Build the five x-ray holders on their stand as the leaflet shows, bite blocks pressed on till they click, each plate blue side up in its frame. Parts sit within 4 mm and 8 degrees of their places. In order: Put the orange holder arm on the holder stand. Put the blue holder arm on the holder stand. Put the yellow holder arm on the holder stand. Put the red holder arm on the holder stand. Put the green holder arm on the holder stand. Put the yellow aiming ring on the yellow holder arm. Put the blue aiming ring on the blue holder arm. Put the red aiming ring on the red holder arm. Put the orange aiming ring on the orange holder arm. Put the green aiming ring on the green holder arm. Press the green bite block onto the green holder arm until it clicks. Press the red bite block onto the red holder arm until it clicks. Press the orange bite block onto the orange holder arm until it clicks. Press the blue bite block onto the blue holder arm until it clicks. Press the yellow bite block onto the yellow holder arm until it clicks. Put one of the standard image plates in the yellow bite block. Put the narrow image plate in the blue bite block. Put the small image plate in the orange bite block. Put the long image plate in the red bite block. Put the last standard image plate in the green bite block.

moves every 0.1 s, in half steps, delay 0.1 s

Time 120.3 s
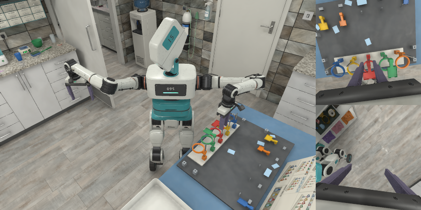C540 R365712531500600500400500507128e427660492 L593724470501600499430500429035e648678518

L550476481499500498500
L570506474
L586532467
L597550464
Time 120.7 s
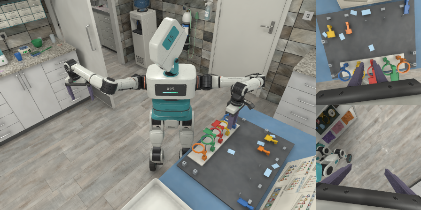C540 R365712531500600500400500507128e427660492 L605723466502600498430500429035e649680520

L600558462499500498500
L602558463497500497500
L602558463
L602558461497500495500
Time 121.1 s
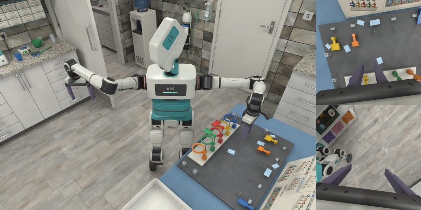C540 R365712531500600500400500507128e427660492 L630737457502600497430499429035e653689527

L602560461
L600558462
L589552464497500497500e496496491
L575542469
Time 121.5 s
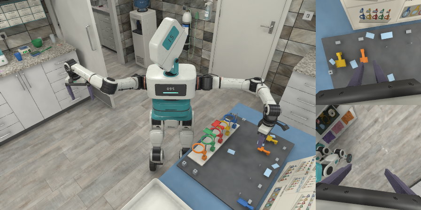C540 R365712531500600500400500507128e427660492 L651749449503600497430500429035e652690525

L555528478
L532520485
L514510491
L505502497499500498500
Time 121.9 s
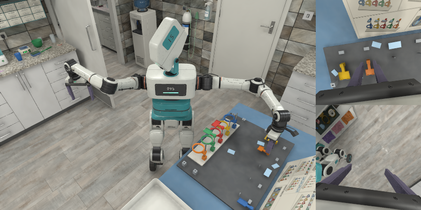C540 R365712531500600500400500507128e427660492 L659754445503600496430500429035e652689523

L500500500
hold
hold
L500510498
